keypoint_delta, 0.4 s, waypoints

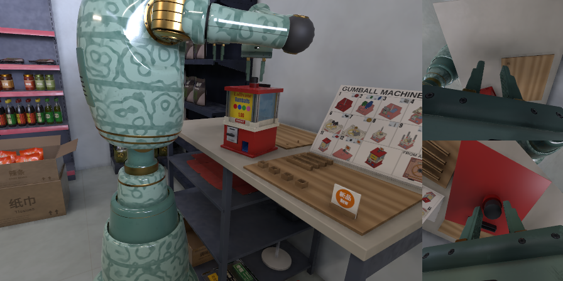R 166 38 956, -1 100 0, -99 -1 17, 38. L 37 -44 1394, 0 100 0, 98 0 18, 30. Base. Camera 1143, 1 29 96, 100 -3 0

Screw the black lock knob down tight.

R500500500499500528503500472 L500500500500500500500500500 B500500500
